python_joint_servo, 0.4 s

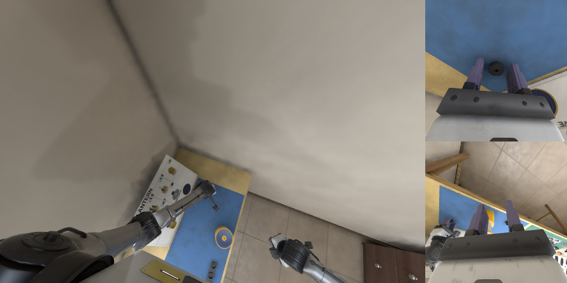R joints 17 62 -84 122 26 -63 -56, 188 -285 209, -1 1 -100, -76 -65 0, 36. L joints 1 3 -34 64 3 -63 73, 302 88 22, -1 0 -100, -64 76 0, 46. Torso joints 690. Base. Camera 216 21 1014, 39 15 -91, 35 -94 0
right.servo_j([0.297, 1.085, -1.458, 2.128, 0.456, -1.100, -0.983])
right.gripper.move(0.036)
left.servo_j([0.011, 0.050, -0.594, 1.116, 0.059, -1.102, 1.268])
left.gripper.move(0.046)
torso.move(0.690)
base.move(0.000, 0.000, 0.000)

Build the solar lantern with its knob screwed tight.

left.servo_j([0.018, 0.043, -0.594, 1.083, 0.054, -1.076, 1.269])
left.gripper.move(0.008)
